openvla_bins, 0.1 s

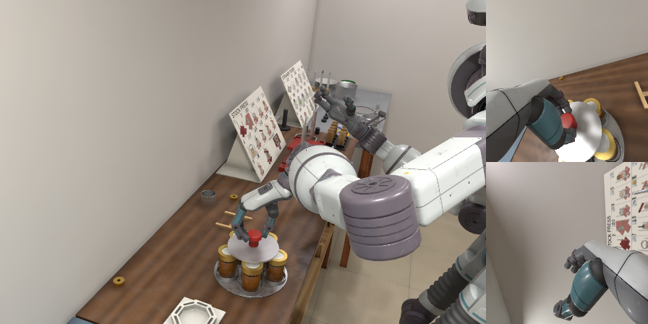R 320 -232 1621, -40 -43 -81, -76 -34 55, 80, tips 21 7 153, 33 108 155, 9 108 155. L 33 195 1270, -7 90 42, 98 -3 22, 33, tips 23 -32 152, 33 -85 154, 9 -86 153. Base. Camera 862, 7 -90 -43

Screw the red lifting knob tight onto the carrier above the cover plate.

128 128 128 128 128 128 172 128 128 128 128 128 128 128 128 128 129 128 128 125 158 143 39 128 128 128 128 128 128 128 128 128 128 128 128
